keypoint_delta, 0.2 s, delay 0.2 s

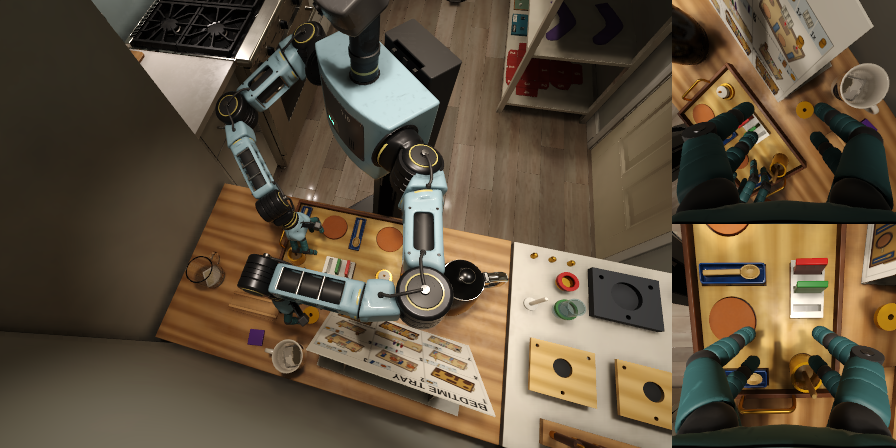R -156 914 338, 33 94 -10, -26 -1 -97, 58, tips 19 -37 131, 19 37 131, -19 37 131, -19 -36 131. L -137 786 119, 28 95 -11, -79 17 -60, 62, tips 19 39 131, 19 -39 131, -19 -38 131, -19 39 131. Base. Camera 1035, -8 92 39, 100 9 0

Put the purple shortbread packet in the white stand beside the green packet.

R442493593454511510456512519t500500500i500500500m500500500r500500500 L478526483456509566496504464t500500500i500500500m500500500r500499500 B500500500
